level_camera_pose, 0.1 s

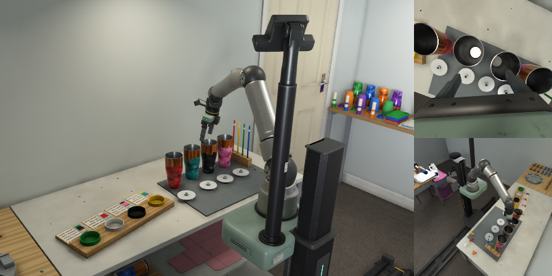R 15 745 1870, -19 98 7, 37 0 93, 97. Base. Camera 986, 1 38 93, 100 -2 0
R504686718481598507537500593097 B500500500

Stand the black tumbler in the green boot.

R507686729480598507533500594101
